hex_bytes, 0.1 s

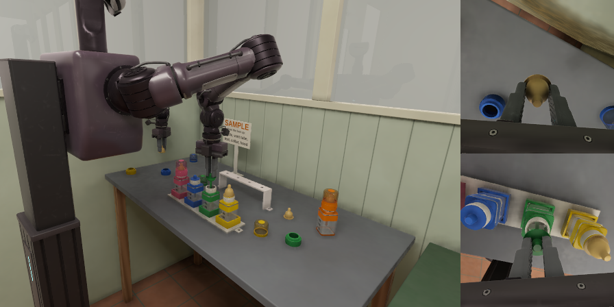R -57 350 956, 0 100 0, 88 -1 -47, 13. L -372 414 1497, 0 100 0, 42 0 91, 28. Base. Camera 518, 1 27 96, 100 -4 0

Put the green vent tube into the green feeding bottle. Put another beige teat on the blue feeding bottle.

800807863800800800EB87437B1770800800800C70800800800
